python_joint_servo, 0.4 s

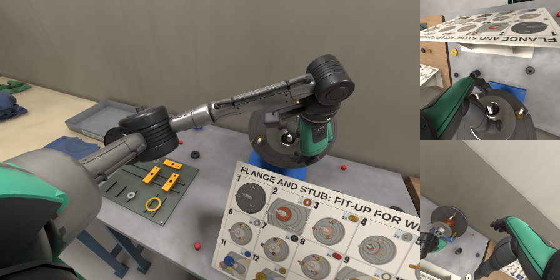R joints 126 35 -72 81 -95 106 -136, 474 -151 594, 0 0 -100, 100 0 0, 96, tips 15 -12 123, 21 106 124, 4 106 125, -13 107 122, -28 104 102. L joints 72 15 -64 93 54 -99 -67, 510 8 242, 65 39 -65, 31 64 70, 70, tips 15 -4 124, 23 -89 125, 6 -89 125, -10 -41 66, -21 -39 60. Torso joints 363. Base. Head 26 39. Camera 89 37 564, 68 33 -65, 43 -90 -1
right.servo_j([2.193, 0.613, -1.255, 1.407, -1.661, 1.847, -2.367])
right.gripper.move(0.096)
right.move_thumb(0.015, -0.012, 0.123)
right.move_index(0.021, 0.106, 0.124)
right.move_middle(0.004, 0.106, 0.125)
right.move_ring(-0.013, 0.107, 0.122)
right.move_little(-0.028, 0.104, 0.102)
left.servo_j([1.264, 0.263, -1.115, 1.624, 0.951, -1.735, -1.161])
left.gripper.move(0.070)
left.move_thumb(0.015, -0.004, 0.124)
left.move_index(0.023, -0.089, 0.125)
left.move_middle(0.006, -0.089, 0.125)
left.move_ring(-0.010, -0.041, 0.066)
left.move_little(-0.021, -0.039, 0.060)
torso.move(0.363)
base.move(0.000, 0.000, 0.000)
head.move(0.447, 0.684)

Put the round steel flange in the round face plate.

left.servo_j([1.264, 0.258, -1.118, 1.595, 0.943, -1.714, -1.180])
left.move_ring(-0.010, -0.041, 0.065)
left.move_little(-0.021, -0.039, 0.059)
base.move(0.000, 0.000, 0.001)
